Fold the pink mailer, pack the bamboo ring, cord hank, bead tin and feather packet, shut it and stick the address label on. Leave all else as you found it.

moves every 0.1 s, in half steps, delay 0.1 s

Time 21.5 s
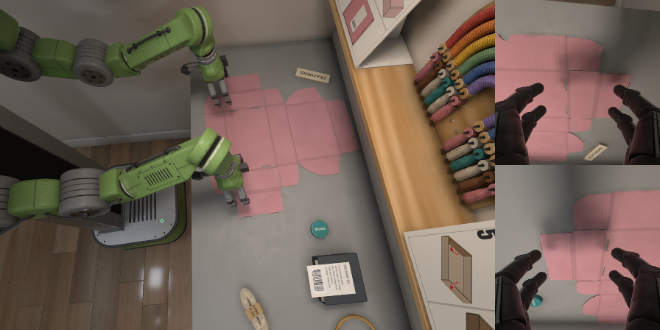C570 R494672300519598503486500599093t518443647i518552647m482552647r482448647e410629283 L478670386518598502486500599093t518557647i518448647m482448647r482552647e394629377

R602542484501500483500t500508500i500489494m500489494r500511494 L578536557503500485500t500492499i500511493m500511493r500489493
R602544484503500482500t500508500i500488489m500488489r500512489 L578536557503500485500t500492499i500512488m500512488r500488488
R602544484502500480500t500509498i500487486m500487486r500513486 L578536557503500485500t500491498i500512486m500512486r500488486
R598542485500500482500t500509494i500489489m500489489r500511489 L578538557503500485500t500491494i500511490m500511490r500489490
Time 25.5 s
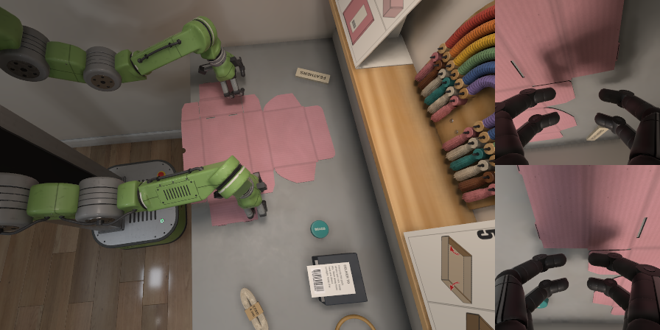C570 R500683296523597502487501599025t518479631i518521631m482520630r482480630e410634282 L485680392539592507511488599050t518532631i518467631m482468631r482532631e384641376

R445494577498500520500 L435510424523550502500i500501500
R445496577498500520500 L433510425523550502500
R448506571498500520500e501476528 L433508425523550502500e461512489
R453524562498500520500 L433508425521550503500
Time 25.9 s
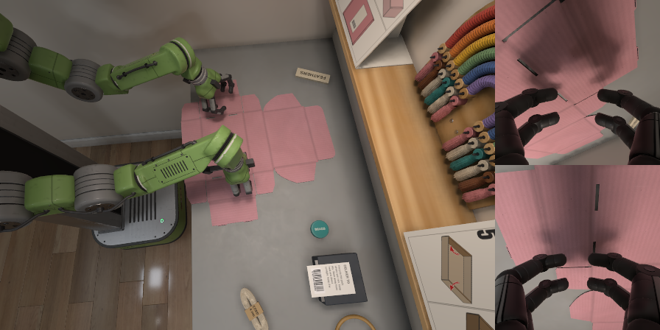C570 R489682311511599501487501599025t518479631i518521631m482520630r482480630e409631288 L471682377541591508545472585048t518532631i518468630m482468631r482532631e370645372

R467538544499500517500 L434510423521550500500
R484540521499500511500 L432512424521550500500
R497534505 L435510424523550502500
R499532498 L435510424523550502500
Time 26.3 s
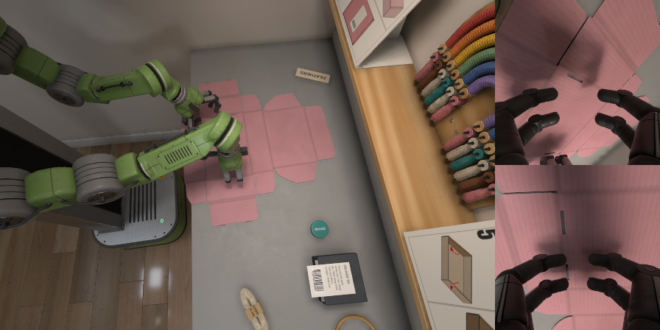C570 R483690319500600499487501599025t518479631i518521631m482520630r482480630e411630291 L458684361543590508571461559048t518532631i518468630m482468631r482532631e357647371

R499530498501500502500 L435510424520548502500
R497530500 L433508425520548502500
R499522498 L442508436518544503500
L460506453514532501500
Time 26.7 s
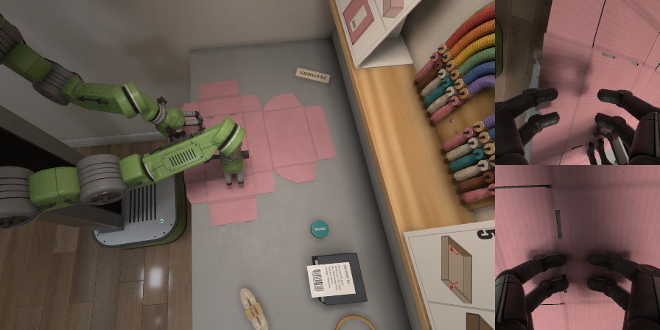C570 R483695319499600500487500599025t518480630i518521630m482520630r482480630e412631292 L445685346545589507586455525048t518532631i518468630m482468631r482532631e349648374

Ri500500501m500501501r500499501 L478506471507518502500
hold
R496516498m500501502r500499502
Ri500500502 L500500500500500500500
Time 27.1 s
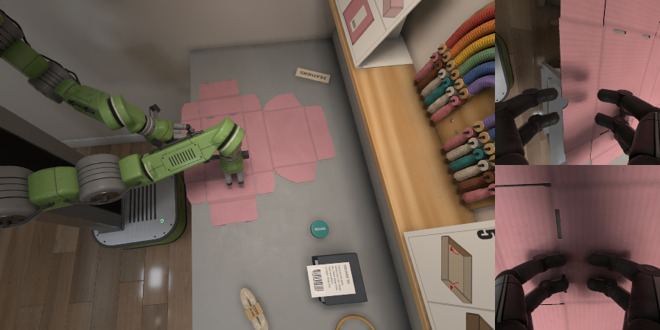C570 R483695319500600500487500599025t518480630i518521630m482520629r482480630e412631291 L440686341545589506588454512048t518532631i518468630m482468631r482532631e348648375

Rt500500502m500502502
hold
R496518498i500500502m500502502r500498502 L503506503
L504520507
